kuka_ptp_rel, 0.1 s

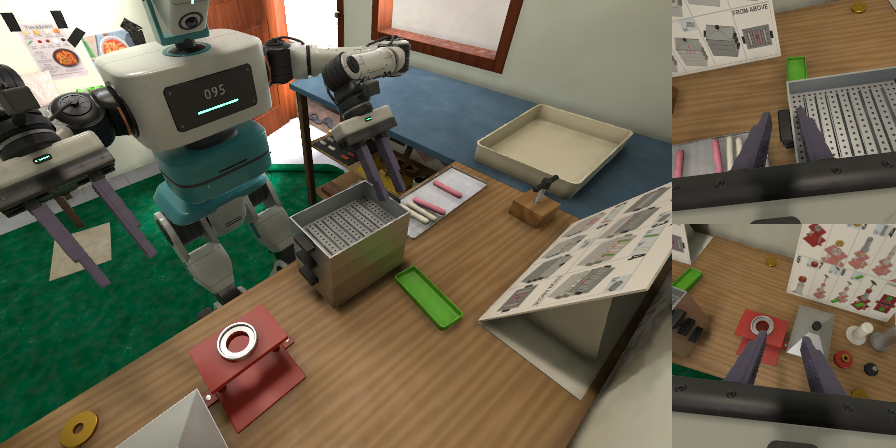R joints 62 73 -22 131 -100 97 42, 449 -316 271, 66 7 -74, 10 -99 0, 52. L joints 89 49 -78 125 -121 85 68, 523 159 168, 64 -8 -76, -12 -99 0, 38. Torso joints 268. Base. Camera 858 -307 600, -54 49 -68, 69 72 -3

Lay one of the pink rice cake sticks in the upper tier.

R: PTP_REL {A1 0.39, A2 -0.25, A3 -0.06, A4 -0.18, A5 0.06, A6 0.36, A7 -0.04}
L: PTP_REL {A1 1.62, A2 2.04, A3 0.16, A4 -0.03, A5 1.85, A6 0.07, A7 -0.96}
L: GRIP(24.7)
SET_torso({t1 -1.5})
